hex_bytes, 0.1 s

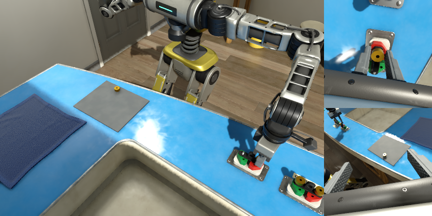R -266 365 1027, 22 44 -87, -97 -2 -25, 110. L 289 630 387, 0 100 0, -66 0 -75, 28. Base. Camera 688, -2 72 70, 100 3 0

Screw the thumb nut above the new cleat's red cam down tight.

8008008008008008000008017F78007FF802565BE8800800800
